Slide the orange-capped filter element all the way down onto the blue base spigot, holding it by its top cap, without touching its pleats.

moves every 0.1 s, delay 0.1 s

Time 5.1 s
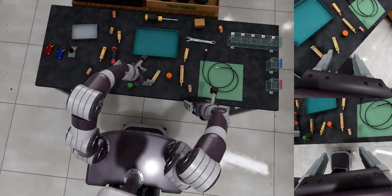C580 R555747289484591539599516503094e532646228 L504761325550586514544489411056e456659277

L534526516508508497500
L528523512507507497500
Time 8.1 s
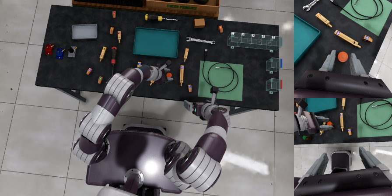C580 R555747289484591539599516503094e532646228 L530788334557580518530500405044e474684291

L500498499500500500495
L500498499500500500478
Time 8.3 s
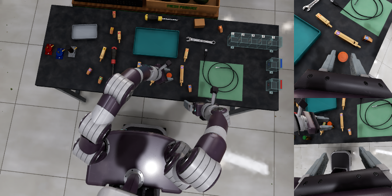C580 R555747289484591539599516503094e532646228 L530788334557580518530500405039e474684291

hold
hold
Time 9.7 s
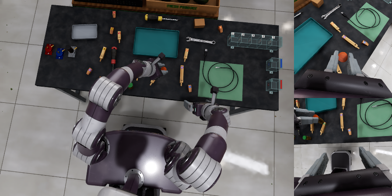C580 R555747289484591539599516503094e532646228 L516765337554580527544501410029e461666282

L442492513499490500500
L442496513499490500500
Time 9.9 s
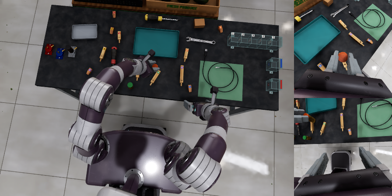C580 R555747289484591539599516503094e532646228 L504763340552580530550501413029e455663282

L442498513500490501500
L442500513500491501500
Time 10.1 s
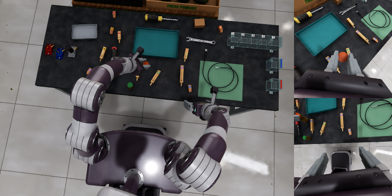C580 R555747289484591539599516503094e532646228 L492762343550580533556500417029e449662282

L441500513500491501500
L441500513500490501500
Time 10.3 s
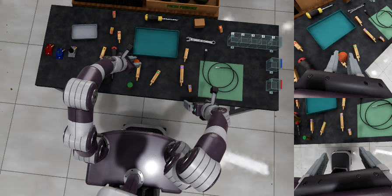C580 R555747289484591539599516503094e532646228 L480762346548580536561500420029e444662282

L442500513500490501500
L442500513500490500500
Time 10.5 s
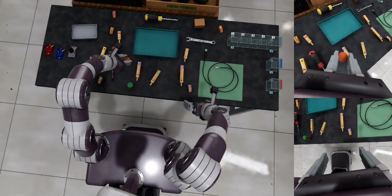C580 R555747289484591539599516503094e532646228 L468762349545580540566500425029e438662283

L441500513500490500500
L441500513500490501500
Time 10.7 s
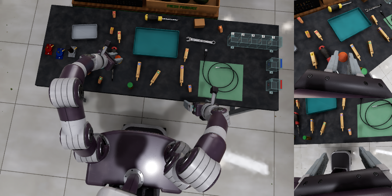C580 R555747289484591539599516503094e532646228 L455762352542580542571500430029e433663284

L442500513500490501500
L442499513501490501500
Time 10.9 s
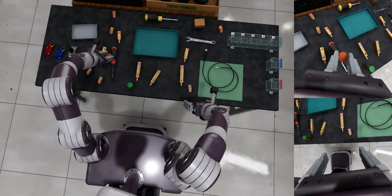C580 R555747289484591539599516503094e532646228 L443762355539580545576500435029e427664285

L441500513501490501500
L441500514500490500500
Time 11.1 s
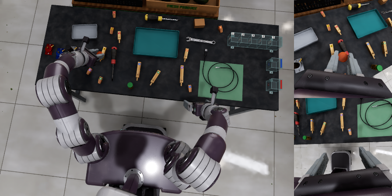C580 R555747289484591539599516503094e532646228 L431762358536580548580500440029e422665285

L441500514500490500500
L441499513500490501500
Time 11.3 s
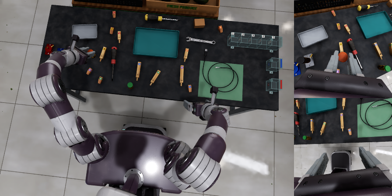C580 R555747289484591539599516503094e532646228 L419762361533580550584499446029e416668287

L441499513501490501500
L442499513501490501500
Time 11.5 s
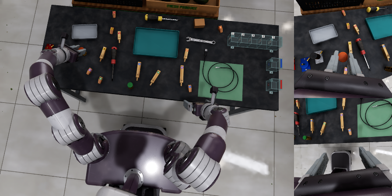C580 R554747289484591539599516503094e532646228 L407762364529580552587500451029e411670288

L441500513500490501500
L443500512500490500500
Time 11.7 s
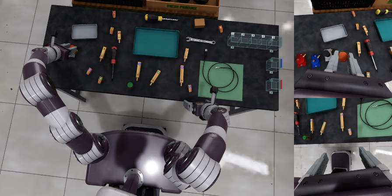C580 R554747289484591539599516503094e532646228 L394762367525580554591500458029e406674289

L446502512501490500500
L454509510501491501500
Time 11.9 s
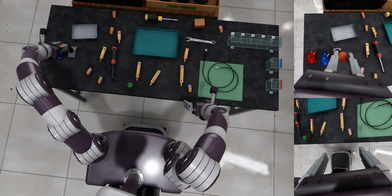C580 R554747289484591539599516503094e532646228 L383762370522580555593499464029e401679290

L464517507501493501500
L477522504501495501500
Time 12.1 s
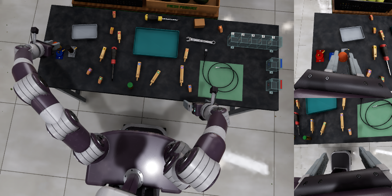C580 R554747289484591539599516503094e532646228 L374765372519580557595500469029e397684292

L487523502500496501500
L495519500
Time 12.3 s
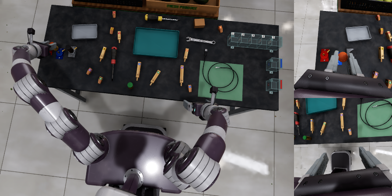C580 R554747289484591539599516503094e532646228 L369770373517580557596500472029e395688293

L499514499
L501508499
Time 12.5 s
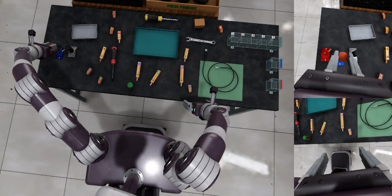C580 R554747289484591539599516503094e532646228 L368774373516580557596500473029e394690294

L501505499
hold
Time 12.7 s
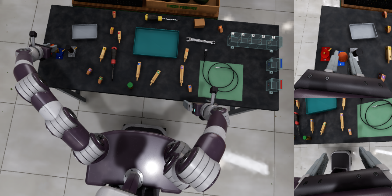C580 R554747289484591539599516503094e532646228 L368776373516580557596500473029e394691294

hold
hold
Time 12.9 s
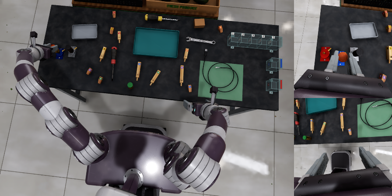C580 R554747289484591539599516503094e532646228 L368776373516580557596500473029e394691294

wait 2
L501498499
L502498499
hold
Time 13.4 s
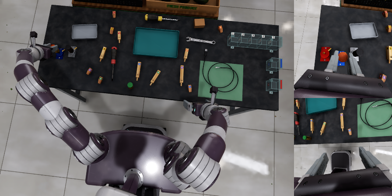C580 R554747289484591539599516503094e532646228 L369776373516580557596500473029e394691294

hold
hold
L500499499
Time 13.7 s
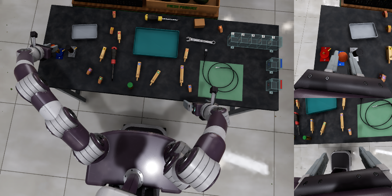C580 R554747289484591539599516503094e532646228 L369776373516580557596500473029e394691294

L499501499
L498502499
L499503499
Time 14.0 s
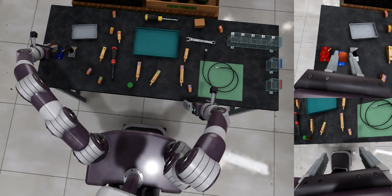C580 R554747289484591539599516503094e532646228 L368777373516580557596500473029e394691294

L500504499
L501504499
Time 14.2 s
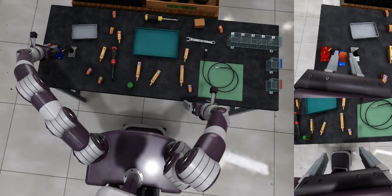C580 R554747289484591539599516503094e532646228 L368778373516580557596500473029e394692294

L501504499
L501504499
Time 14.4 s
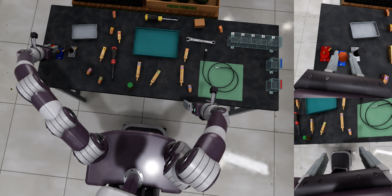C580 R554747289484591539599516503094e532646228 L368779373516580557596500473029e393693295

L501504499
L501504499
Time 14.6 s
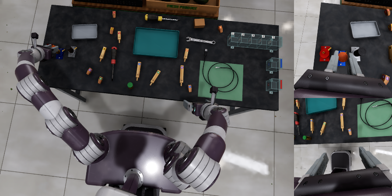C580 R554747289484591539599516503094e532646228 L368780373516580557596500473029e393694295

L501504499
L501503499
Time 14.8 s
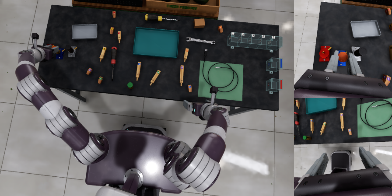C580 R554747289484591539599516503094e532646228 L368781373515580557596500473029e393694295

L501503499
L501504499
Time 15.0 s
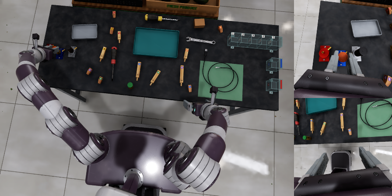C580 R554747289484591539599516503094e532646228 L368782373515580557596500473029e393695295

L501504499
L501504499
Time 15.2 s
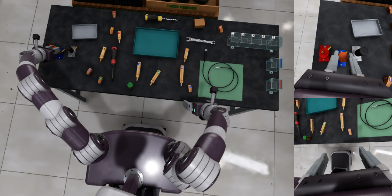C580 R554747289484591539599516503094e532646228 L368783373515580557596500474029e393696296

L501502499
hold
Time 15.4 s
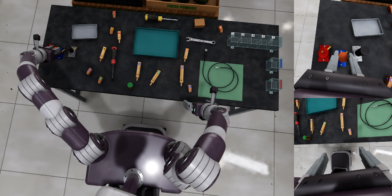C580 R554747289484591539599516503094e532646228 L368784373515580558596501473029e393696296

hold
L501501499500500500510
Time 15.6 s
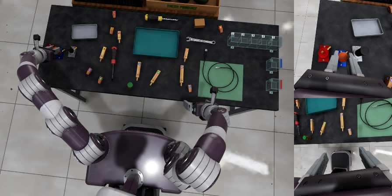C580 R554747289484591539599516503094e532646228 L368784373515580558596501473029e393696296

L501500498500500500515
hold
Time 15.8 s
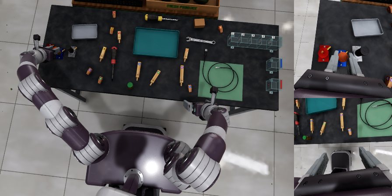C580 R554747289484591539599516503094e532646228 L368784373516580558596500473044e393696296

L500497499
L500494499
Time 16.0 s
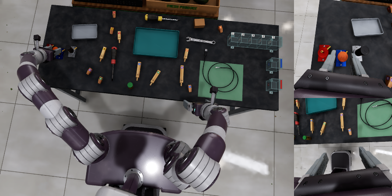C580 R554747289484591539599516503094e532646228 L368784373516580558596500473044e393696296

L500488498500500500512
L500478496
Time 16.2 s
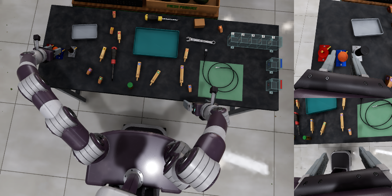C580 R554747289484591539599516503094e532646228 L368783373516580558596500473056e393695295

L499470492500500500514
L498462487
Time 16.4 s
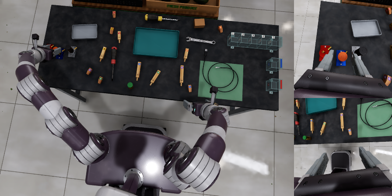C580 R554747289484591539599516503094e532646228 L368778372516580558596501473069e394690293

L496459482
L496462480
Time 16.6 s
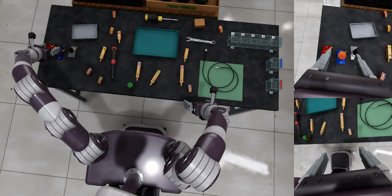C580 R554747289484591539599516503094e532646228 L367770370515580558596501474070e394684290

L496470480
L497480484
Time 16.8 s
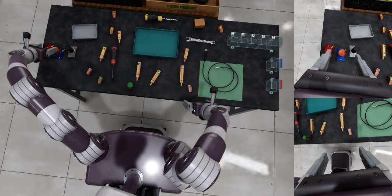C580 R554747289484591539599516503094e532646228 L366763365515580558596501474070e395679286

L498487490
L500494495
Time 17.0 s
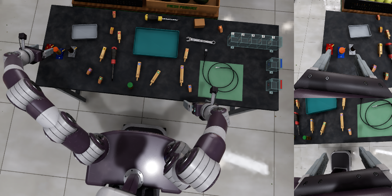C580 R554747289484591539599516503094e532646228 L365759362515580558596501474070e396677284

hold
hold
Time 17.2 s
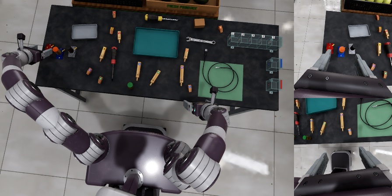C580 R554747289484591539599516503094e532646228 L365759362515580558596500474070e396677284

hold
hold
